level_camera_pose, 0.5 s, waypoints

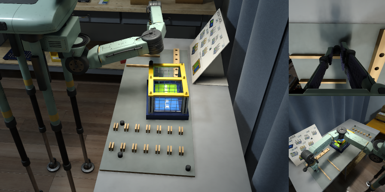R 59 884 1597, 0 100 0, 100 0 -8, 18. Base. Camera 1767, 0 62 78, 100 0 0
R515721649500600500600500492018 B500500500

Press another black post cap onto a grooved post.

R517717645500600500600500492008
